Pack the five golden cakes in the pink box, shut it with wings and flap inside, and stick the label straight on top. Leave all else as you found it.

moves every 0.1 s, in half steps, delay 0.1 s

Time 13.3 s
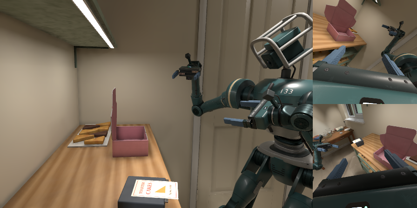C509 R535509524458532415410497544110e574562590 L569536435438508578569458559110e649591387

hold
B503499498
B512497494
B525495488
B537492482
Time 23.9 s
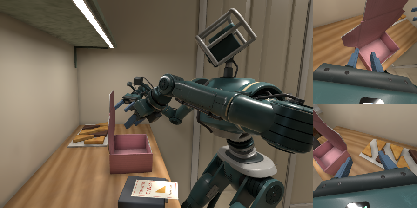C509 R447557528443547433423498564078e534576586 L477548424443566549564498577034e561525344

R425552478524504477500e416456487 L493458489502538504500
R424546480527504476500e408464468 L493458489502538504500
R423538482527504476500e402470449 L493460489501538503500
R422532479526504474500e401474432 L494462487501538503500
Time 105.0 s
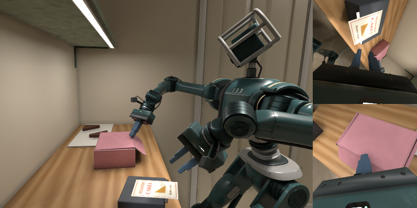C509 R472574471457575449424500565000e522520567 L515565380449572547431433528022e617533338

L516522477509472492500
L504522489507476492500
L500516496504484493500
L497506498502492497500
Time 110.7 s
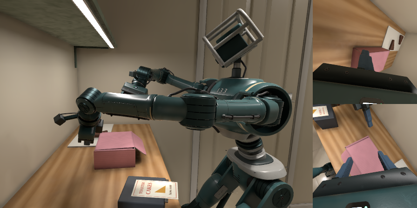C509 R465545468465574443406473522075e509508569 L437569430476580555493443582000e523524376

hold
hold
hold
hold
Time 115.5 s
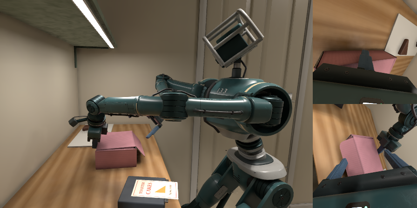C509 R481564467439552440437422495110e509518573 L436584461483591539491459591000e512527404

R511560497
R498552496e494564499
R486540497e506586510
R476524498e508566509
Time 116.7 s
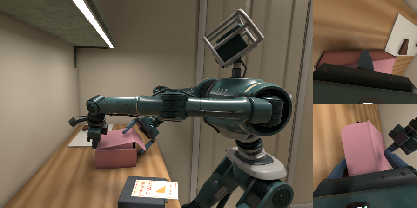C509 R473580464440552440441420489110e506535571 L436584461483591539491459591000e512527404

hold
R500498500
R504486500
R509472500
R509460500e499468502
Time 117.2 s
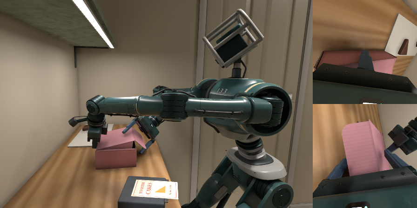C509 R473579464440552440441420489110e506535571 L436584461483591539491459591000e512527404

R509452500
R506446501
R502442501
R497438501
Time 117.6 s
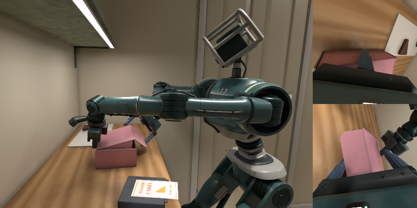C509 R475571464440552440441420489110e507528571 L436584461483591539491459591000e512527404

R494440499
R490444497e505458496
R488448498
R488450498
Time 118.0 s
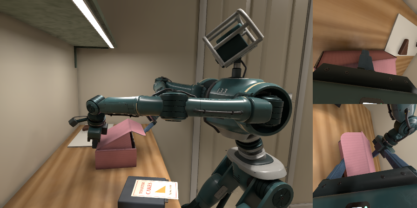C509 R474557464440552440441420489110e508520572 L436584461483591539491459591000e512527404

R485454498
R486458497
R490466497
R509480500
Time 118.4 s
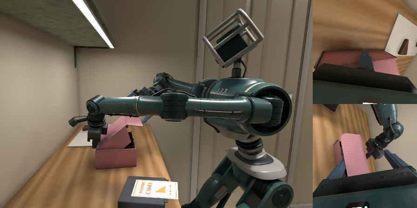C509 R471547464440552440441420489110e509514572 L436584461483591539491459591000e512527404

R529492505
R550496510e510488510
R558492512501502498500
R543478509498506487500
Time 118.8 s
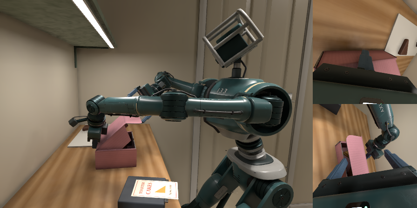C509 R476544465440552439441420489110e510512573 L436584461483591539491459591000e512527404

R522468506495510476465
R500470504494514469500
R487480502494514467500
R477492503494514467500
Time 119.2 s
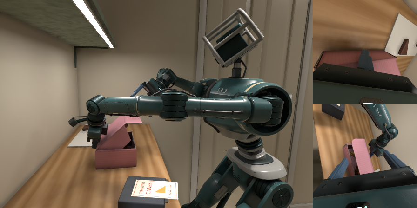C509 R482538466444559442430429496100e512507573 L436584461483591539491459591000e512527404

R470500504493514468500
R468504505493514468500
R468506505493514468500
R470508504493514468500
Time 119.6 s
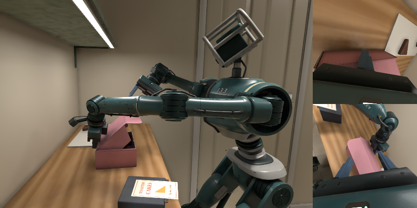C509 R476538467453568444415448508075e511508572 L436584461483591539491459591000e512527404

R473512503492514470500
R473518503493512475500e493506492
R476526502496510482500
R483536502
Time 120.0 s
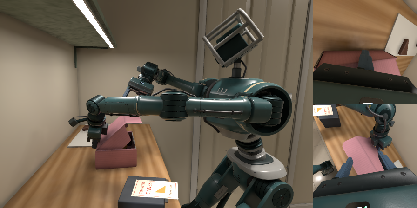C509 R470540468463574444407468519075e509510570 L436584461483591539491459591000e512527404

R488546500499502497500
R491544500
R494538499
R496522500
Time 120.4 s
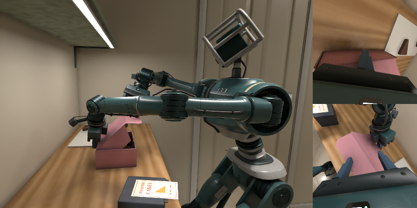C509 R467549468465575444406472521075e508513570 L436584461483591539491459591000e512527404

hold
hold
R500500500
R498502499
R495510497
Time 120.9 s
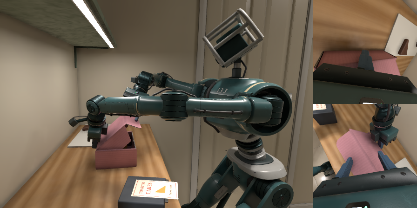C509 R467552468465575444406472521075e508515570 L436584461483591539491459591000e512527404

R490520494
R485528494
R482532495
R480534495
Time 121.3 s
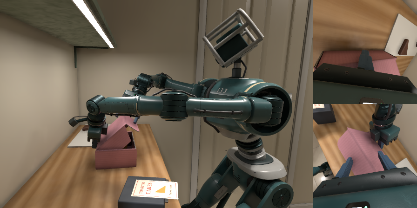C509 R465555467465575444406472521075e507516569 L436584461482591539491459591000e512527404

R480532495
R482528495
R486522497
R489512499
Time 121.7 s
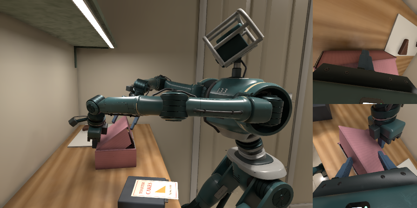C509 R462562466466576444406472521076e505519567 L436584461482591539491459591000e512527404

hold
hold
hold
R503508499500502500488
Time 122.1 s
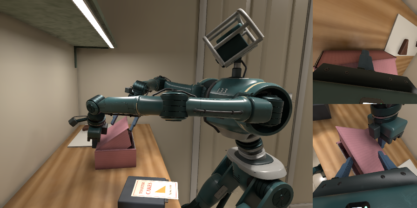C509 R461563466466576444406473520076e505520567 L436584461482591539491459591000e512527404

R510516499
R512524500e502498504
R510528503e502500504
R510526503e502508505
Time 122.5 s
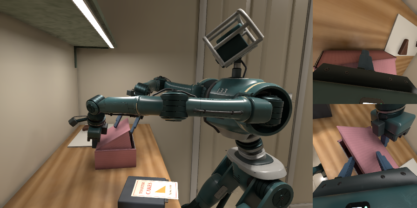C509 R463566466466576444406473520065e505521568 L436584461482591539491459591000e512527404

R511522504
R508516502
R503510502501502498497
hold
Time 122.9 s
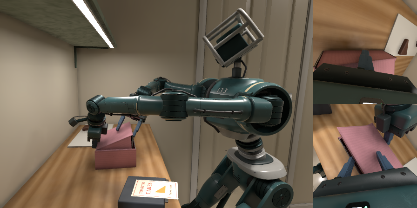C509 R465569466465575444406471520066e506522568 L436584461482591539491459591000e512527404

hold
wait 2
R507508499496510491506
R513512498491518483518
R515514494489524480500
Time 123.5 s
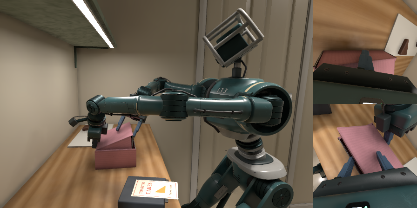C509 R466570466465575444406473522071e505522568 L436584461482591539491459591000e512527404

R517514491487526479516
R517514491487528479500
R514516492489526480507 L500496500
R510514494492520482500 L496482500503494499500
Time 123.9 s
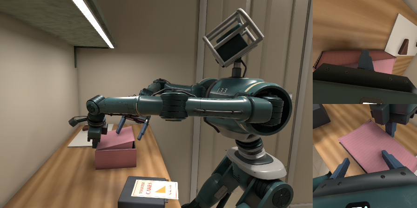C509 R469572465465575444410489541096e505525568 L436584461483591539491459591000e512527404

R505510496494516485460 L494464499506486497522
R502494501496510491460 L498446492511478497500
R499478506498504496460 L508440482513474498500
R493476517498500499460 L534452457513474498500e532456408
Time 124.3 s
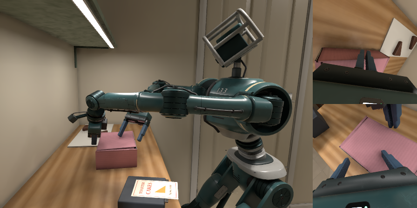C509 R470574464466576444415499552090e504526567 L435577460480589541482456588011e513524402

R486486529500500500460e515488522 L560474435511476497500
R482494536500500500460 L574492422509478496500
R481498538500500500460 L579496421511480497500
R481502538500500500460 L580498424509482496500
